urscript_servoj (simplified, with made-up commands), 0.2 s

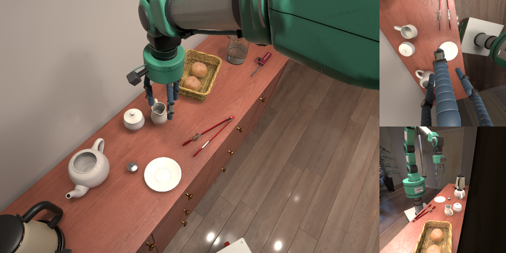R joints -3 6 15 101 0 58 40, 653 35 333, 0 1 -100, -61 -79 0, 73. Torso joints 158. Camera 210 218 930, 47 -30 -83, -46 -89 6
servoj([-0.0523, 0.1042, 0.2621, 1.7646, 0.0075, 1.0146, 0.7040])
rq_move(110)
set_torso([0.158])

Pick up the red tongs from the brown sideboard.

servoj([-0.0185, 0.1132, 0.2790, 1.7730, -0.0010, 0.9760, 0.8405])
